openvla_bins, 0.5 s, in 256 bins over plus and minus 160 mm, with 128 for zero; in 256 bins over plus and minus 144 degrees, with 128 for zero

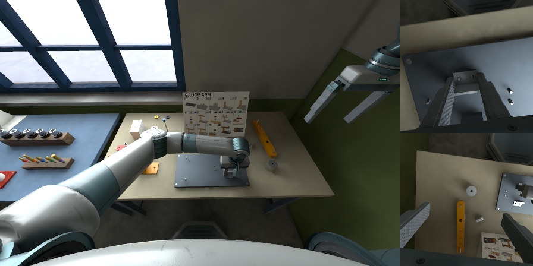R 440 -50 452, 0 64 77, -100 0 0, 128. L 162 226 735, 0 64 77, -100 2 -1, 40. Base. Head 0 50. Camera 733, 0 -64 -77

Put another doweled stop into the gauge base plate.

128 128 128 128 128 128 255 128 124 122 128 128 128 111 128 128 128 128 128
